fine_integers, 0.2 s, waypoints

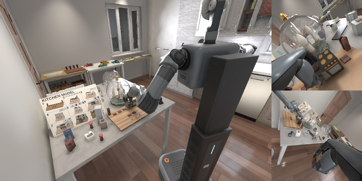R 512 -250 1205, 1 0 -100, 42 91 0, 1, tips 17 35 123, 25 60 124, 6 45 64, -14 43 56. L 383 453 927, 9 4 -100, -91 -41 -10, 45, tips 18 -15 124, 26 -77 125, 6 -76 124, -14 -43 57. Base. Camera -527 587 1524, 87 -20 -45, -25 -97 -5
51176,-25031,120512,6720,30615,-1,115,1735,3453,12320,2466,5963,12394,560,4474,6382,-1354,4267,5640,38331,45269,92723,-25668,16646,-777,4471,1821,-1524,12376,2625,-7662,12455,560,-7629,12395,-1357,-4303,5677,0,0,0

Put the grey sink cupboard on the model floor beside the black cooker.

51140,-25019,120542,6720,30613,-1,11,1919,4163,12131,2357,5283,12226,560,4472,6391,-1342,4252,5655,38340,45270,91713,-25659,16644,-787,3023,1921,-3724,11976,2529,-6505,12263,560,-6632,12130,-1349,-4312,5680,-1,1,3
